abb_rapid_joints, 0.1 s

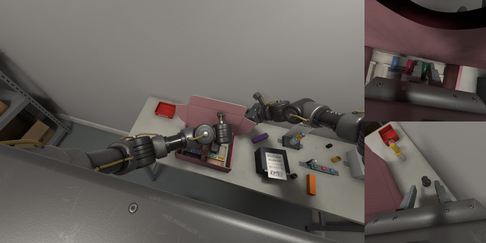R joints 70 25 -114 61 -14 17 -111, 650 -140 105, 27 61 -75, 91 -41 -1, 46. L joints 31 -3 -61 73 -12 -77 71, 527 -54 67, 44 0 -90, -3 -100 -1, 18. Torso joints 912. Base. Head 15 58. Camera 117 18 794, 52 14 -84, 26 -97 0
T_ROB_R: MoveAbsJ [69.8,25.0,-114.5,61.0,-14.2,16.5,-110.8], vmax, fine, tool0;
T_ROB_R: g_MoveTo 45.9;
T_ROB_L: MoveAbsJ [30.8,-3.4,-61.2,72.7,-12.0,-77.4,71.4], vmax, fine, tool0;
T_ROB_L: g_MoveTo 17.6;
Set_torso [912.3];
Set_base [0.0,0.0,0.0];
Set_head [15.0,57.6];

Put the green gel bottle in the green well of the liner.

T_ROB_R: MoveAbsJ [69.9,25.0,-114.5,61.4,-14.2,15.9,-110.8], vmax, fine, tool0;
T_ROB_L: MoveAbsJ [30.8,-3.4,-61.1,72.7,-12.1,-77.4,71.3], vmax, fine, tool0;
T_ROB_L: g_MoveTo 0.0;
Set_base [-0.1,0.0,0.0];
Set_head [15.1,57.5];
